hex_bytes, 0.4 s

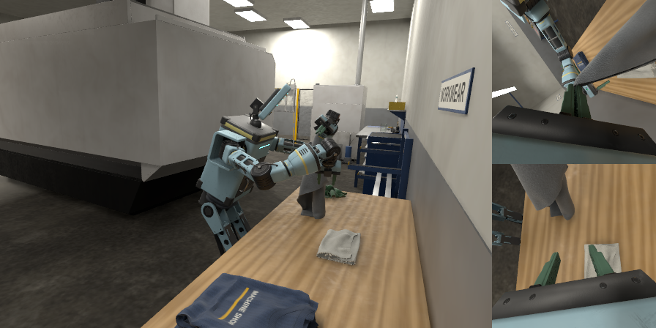R 388 379 1440, 11 85 51, 98 0 -22, 55. L 398 177 1705, -53 39 -75, 72 68 -15, 3. Base. Camera 1449, 0 20 98, 100 -2 0

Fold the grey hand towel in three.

8E68489A688865F6D282BA449BC6995C66E26EDFFF800800800
